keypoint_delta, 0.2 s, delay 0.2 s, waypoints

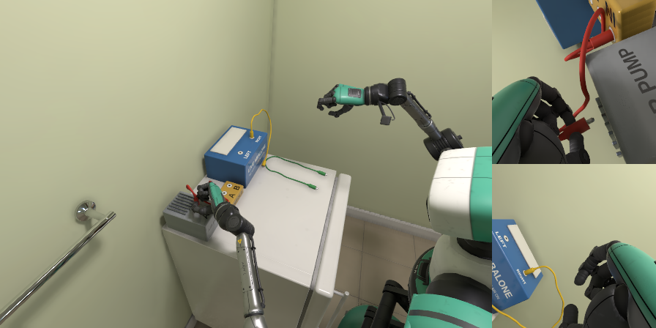R 271 406 790, -45 76 48, -87 -49 -5, 13, tips 17 27 107, 18 67 108, 7 44 74, -10 40 66, -21 39 60. L -173 576 536, -93 27 24, -22 10 -97, 1, tips 20 -35 105, 18 -57 107, 7 -45 63, -10 -43 56, -22 -42 50. Base. Camera 1553, -1 63 78, 100 1 0

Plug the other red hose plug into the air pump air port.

R499501500505501502497498501t500500500i500500501m500500500r500501499l500500500 L503516500501499504499499495t502477485i506524482m500500500r500500500l501501501 B501500500
